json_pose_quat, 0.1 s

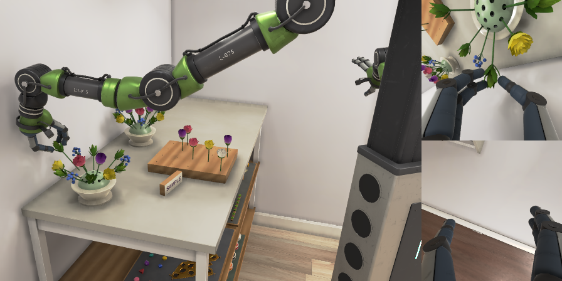R 536 -380 1162, 94 -25 -22, 29 31 90, 126, tips 0 -75 146, 12 74 147, -12 74 147. L 449 800 1020, 45 -33 -83, -29 82 -49, 20, tips 0 19 145, 12 -20 146, -12 -14 146. Base. Camera -649 676 1471, 87 -30 -39, -31 -95 3
{"right": {"position": [0.536, -0.380, 1.162], "rotation": [0.560, 0.517, 0.585, 0.279], "gripper": 0.126, "thumb": [0.000, -0.075, 0.146], "index": [0.012, 0.074, 0.147], "middle": [-0.012, 0.074, 0.147]}, "left": {"position": [0.449, 0.800, 1.020], "rotation": [0.194, -0.199, 0.935, -0.220], "gripper": 0.020, "thumb": [0.000, 0.019, 0.145], "index": [0.012, -0.020, 0.146], "middle": [-0.012, -0.014, 0.146]}, "base": [0.000, 0.000, 0.000]}

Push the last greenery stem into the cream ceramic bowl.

{"right": {"position": [0.537, -0.379, 1.163], "rotation": [0.559, 0.517, 0.585, 0.279]}, "left": {"position": [0.448, 0.796, 1.013], "gripper": 0.004, "thumb": [0.000, 0.015, 0.144], "index": [0.012, -0.015, 0.145], "middle": [-0.012, -0.011, 0.145]}}
